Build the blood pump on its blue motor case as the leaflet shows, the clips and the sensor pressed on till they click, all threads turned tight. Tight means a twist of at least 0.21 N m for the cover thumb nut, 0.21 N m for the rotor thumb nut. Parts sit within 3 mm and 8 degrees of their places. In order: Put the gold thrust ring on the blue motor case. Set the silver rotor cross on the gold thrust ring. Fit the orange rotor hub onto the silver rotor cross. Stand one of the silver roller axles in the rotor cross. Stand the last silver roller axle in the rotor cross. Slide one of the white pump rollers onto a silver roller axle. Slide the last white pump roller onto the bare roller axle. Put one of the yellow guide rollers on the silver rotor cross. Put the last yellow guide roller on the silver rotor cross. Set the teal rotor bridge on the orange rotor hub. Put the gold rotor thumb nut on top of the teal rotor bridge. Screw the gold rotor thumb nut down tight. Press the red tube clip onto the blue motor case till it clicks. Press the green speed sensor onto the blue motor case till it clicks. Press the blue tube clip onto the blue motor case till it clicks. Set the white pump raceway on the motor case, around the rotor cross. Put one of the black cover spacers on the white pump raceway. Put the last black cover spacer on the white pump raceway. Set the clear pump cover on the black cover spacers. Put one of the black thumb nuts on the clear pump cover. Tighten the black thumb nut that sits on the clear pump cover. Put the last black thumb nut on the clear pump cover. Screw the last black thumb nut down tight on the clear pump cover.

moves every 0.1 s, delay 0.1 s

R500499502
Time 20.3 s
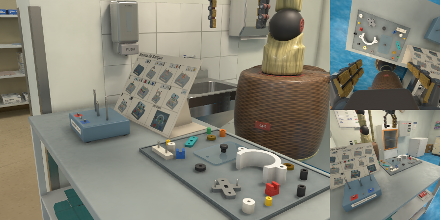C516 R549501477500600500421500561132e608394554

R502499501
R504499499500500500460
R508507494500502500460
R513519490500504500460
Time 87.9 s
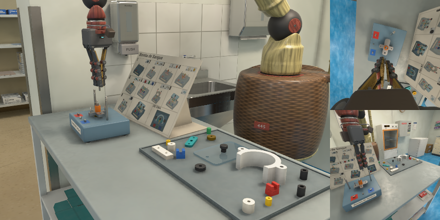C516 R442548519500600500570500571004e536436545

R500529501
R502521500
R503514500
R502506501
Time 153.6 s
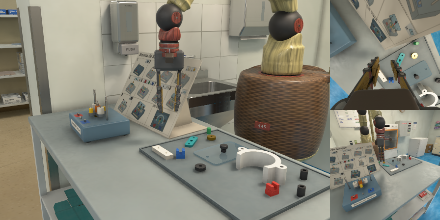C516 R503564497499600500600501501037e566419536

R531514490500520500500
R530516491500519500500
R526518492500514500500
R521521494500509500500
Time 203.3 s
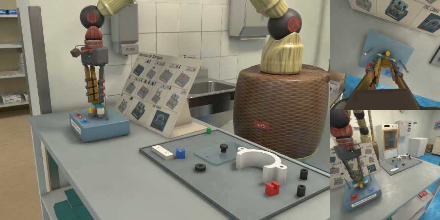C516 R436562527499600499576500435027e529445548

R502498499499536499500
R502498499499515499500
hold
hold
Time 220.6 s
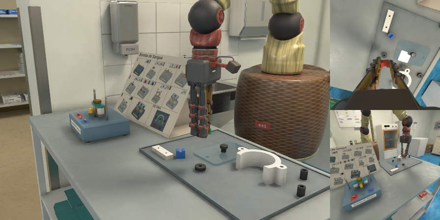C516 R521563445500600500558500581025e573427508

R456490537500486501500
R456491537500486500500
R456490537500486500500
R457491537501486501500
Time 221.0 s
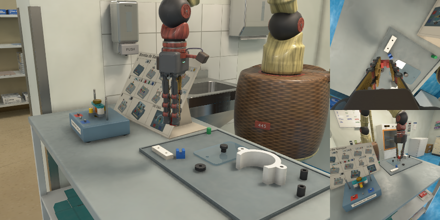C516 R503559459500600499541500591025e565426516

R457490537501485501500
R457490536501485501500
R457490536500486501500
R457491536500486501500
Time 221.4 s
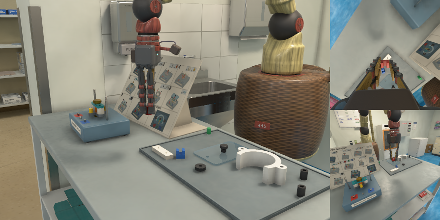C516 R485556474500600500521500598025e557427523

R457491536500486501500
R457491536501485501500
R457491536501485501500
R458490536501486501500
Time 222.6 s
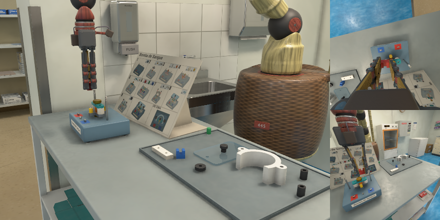C516 R430547518500600499460500592025e529444544

R467513529500491501500
R477524520500494501500
R488532511
R496534505
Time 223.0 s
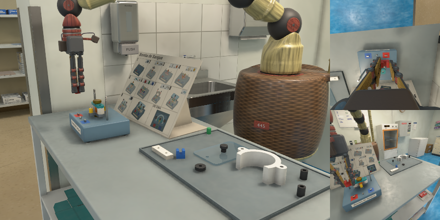C516 R417555528500600499450501586025e519458549

R501530502
R502521500
R503514500
R502507500
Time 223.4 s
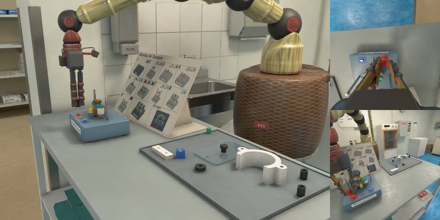C516 R417566529499600500450500586025e517465549

R502503500
R502500500
hold
hold
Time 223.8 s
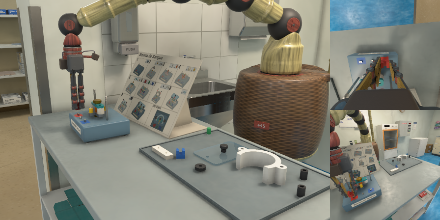C516 R417568529499600499450500587025e516467549

hold
hold
R503498500
R504498499
R504497499
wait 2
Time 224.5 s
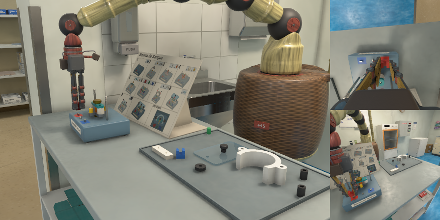C516 R417568528499600499450500587025e517466548

hold
hold
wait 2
R503503500
R503508500500499501500
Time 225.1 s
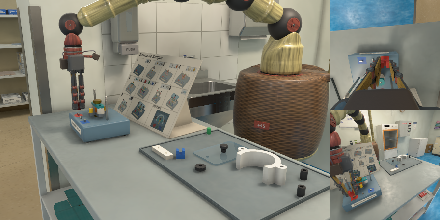C516 R417568529499600499450500587025e517466549

R503510500
R502507500
R501504500
R502503500
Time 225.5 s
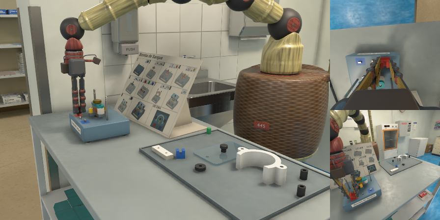C516 R417572528498600499449500586025e517467548

R502501501
hold
hold
hold
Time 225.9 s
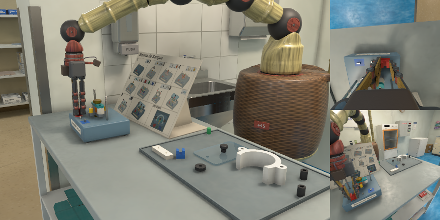C516 R417574529498600499449500586025e516468548

R502501500
R502505500
R502507500
R503509500
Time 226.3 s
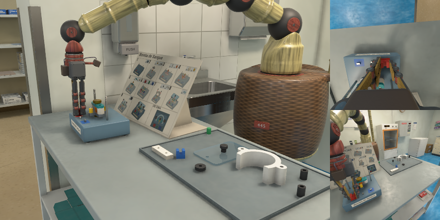C516 R417574528498600499449499586025e516469548

R503510500
hold
hold
R503505501
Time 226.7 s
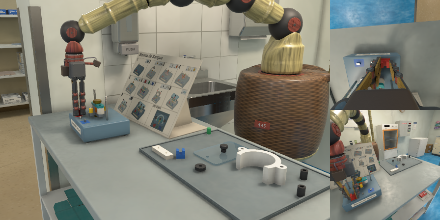C516 R417574528498600500449499586025e516470548

R503501501500500500500
R503498501
R503496500
R503495500
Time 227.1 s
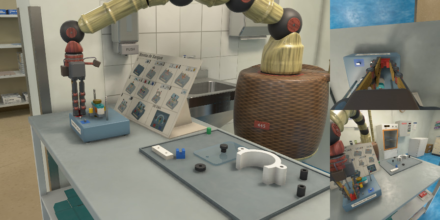C516 R417574528498600500449499586025e516469548

hold
hold
R502496501
R502498500500500500513
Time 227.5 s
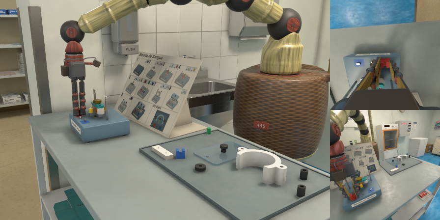C516 R417574528498600500449499586025e516468548

hold
hold
hold
hold
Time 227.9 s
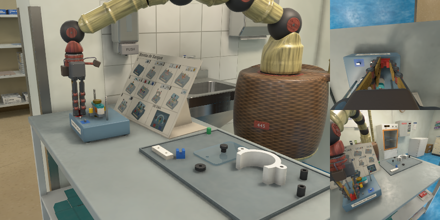C516 R417574528498600500449499586027e516469548

hold
hold
R502498501
hold
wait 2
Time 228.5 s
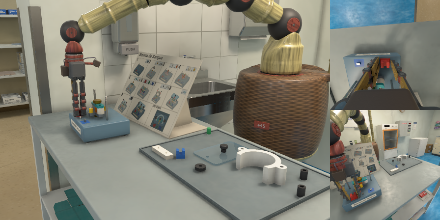C516 R417574528498600500449499586038e516469548

R502491500
R502482500
R502467500
R502455501
R502446500
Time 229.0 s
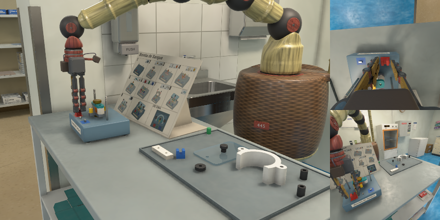C516 R417569528498600500449499586038e517465548

R504445499500501500496
R512452493500503500500
R522460485500506500500
R535470476500510500500
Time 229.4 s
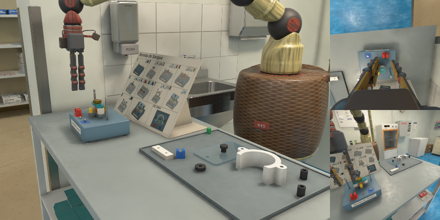C516 R419548527498600500451499587038e522454549

R544477470500513500500
R549486467499514501500
R549492467499515501500
R549496467499515500500
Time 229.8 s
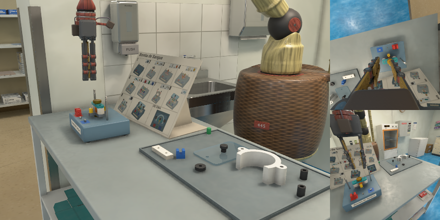C516 R435539516496600500466499594034e534437544

R549497467500515500500
R550498468500515501500
R552497471499515501500
R555497476499515501500
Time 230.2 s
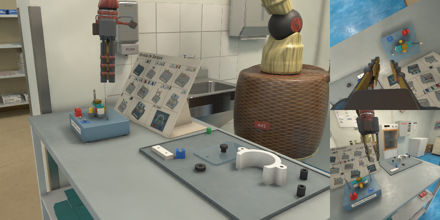C516 R454539503494600500487499599034e547426539

R557496482499514500500
R559497490500514500500
R560497497500515500500
R560497505500515501500
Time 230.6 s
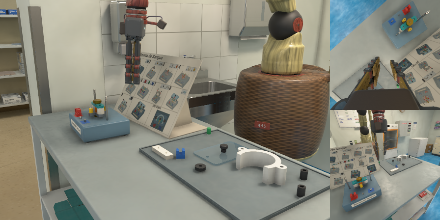C516 R477538495492600501507500600034e562416538

R559497510500515501500
R558497516500515500500
R557498519500515500500
R556499521501515500500
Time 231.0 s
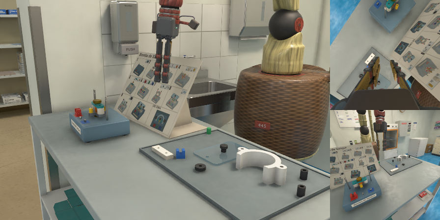C516 R501538498490599503529500596034e579407543

R556500521501515500500
R555503521501515500500
R553509521501514500500
R546518518501512500500
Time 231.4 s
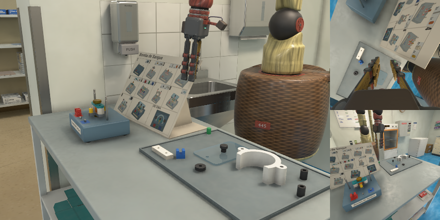C516 R523538506489599505548501588034e594401550

R536526514501509499500
R522538509500505499500
R510547505500502499500
R503553502
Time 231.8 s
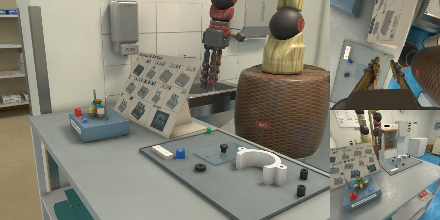C516 R538549512489599508559500580034e598402551

R500552501
R501545502
R501535502
R501524502
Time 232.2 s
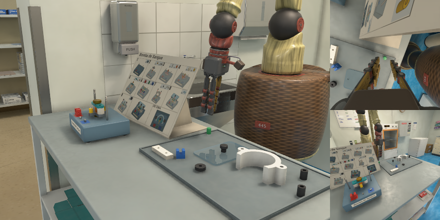C516 R539571512491599508560499580034e586412541

R501515501
R500508501
R500504500
hold
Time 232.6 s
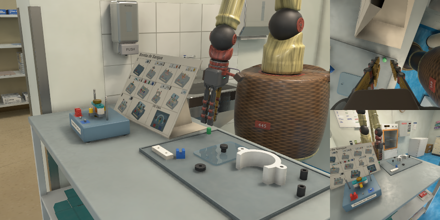C516 R539579512490599508560500580034e582416537

hold
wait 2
R500499502
R499500502
hold
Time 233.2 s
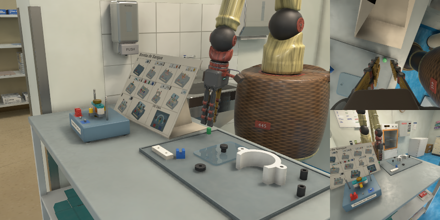C516 R539579512490599508560500580034e581417537

hold
R500498501
hold
hold
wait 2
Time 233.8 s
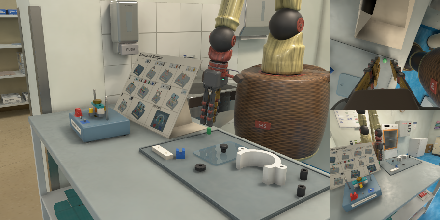C516 R539579513490599508560500580034e581417537

hold
R501505501
R500511501
R500515501
R500513500
R501510501
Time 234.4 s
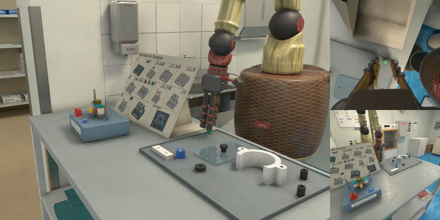C516 R538583513490599508560500580034e579420535

R501505501
hold
R501500501
hold
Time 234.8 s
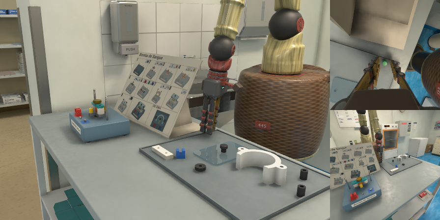C516 R539587513490599508560500580034e577422534

R500499500500500500472
hold
hold
hold
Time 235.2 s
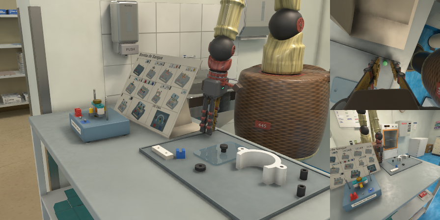C516 R539587512490599508560500580034e577422534

hold
hold
hold
hold
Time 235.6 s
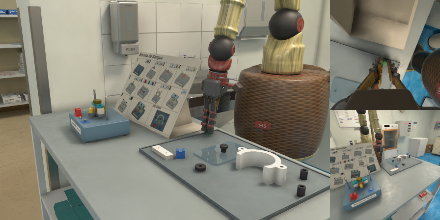C516 R539587512490599508560500580014e577422534

hold
hold
hold
hold
R501492501
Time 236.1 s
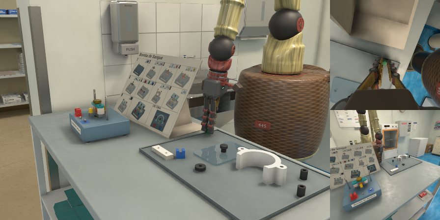C516 R539587512490599508560500580014e577422534

R501484501
R500470501
R500459501
R500448501500500500500
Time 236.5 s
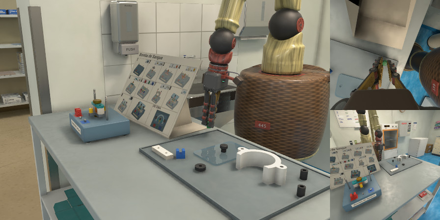C516 R539579513490599507560500580014e580418536

R501444501
R500442500
R499442500
R497447500
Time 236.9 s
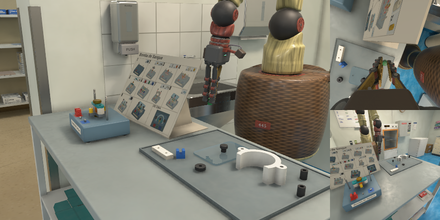C516 R539560513489599507560501580014e593406547

R492453499
R481462496500499499500
R467471494500498500500
R454483492501497500500
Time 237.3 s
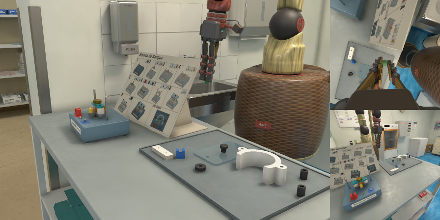C516 R534539511490599507559501581014e601400554

R447492490501496500500
R444498490500496500500
R444502490500496501500
R445504492500496502500
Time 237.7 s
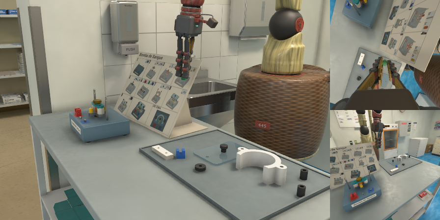C516 R512537507491599507555499584014e589402549

R445504493500495502500
R445504495499495502500
R444505497499496501500
R444505501500496501500
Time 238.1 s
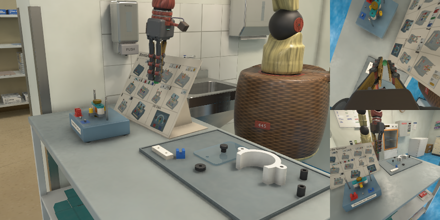C516 R492539504490599507550499587014e573409543

R444505504500496501500
R445505507500496502500
R446505510500496502500
R446505513500496502500
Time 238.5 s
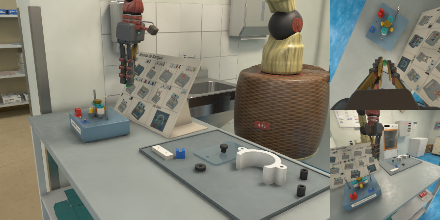C516 R466542506490599506545499590014e558419540

R447505516500496502500
R447505517500496501500
R448508517500496501500
R449513516500496502500
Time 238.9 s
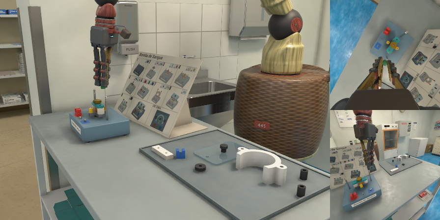C516 R444545512490599506539499592014e543430540

R453519515500496502500
R462526513500496502500
R473532509
R487533505
